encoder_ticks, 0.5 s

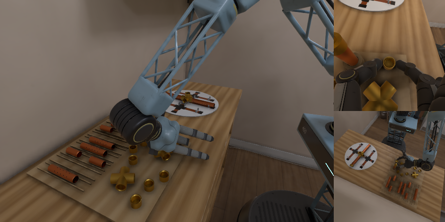R joints -17 43 14 100 -42 82 -120, 625 107 33, -18 -72 -67, -98 17 8, 30, tips 0 -29 176, 30 124 157, 0 24 178, -30 121 160. Torso joints 327. Base. Camera 498 631 437, 25 -85 -47, -96 -29 1
1859,2532,2202,3180,1570,2978,685,30,0,-29,176,30,124,157,0,24,178,-30,121,160,327,0,0,2048

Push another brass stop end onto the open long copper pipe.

1860,2533,2202,3180,1571,2977,683,9,0,-18,173,30,119,161,0,9,173,-30,121,160,327,0,0,2048
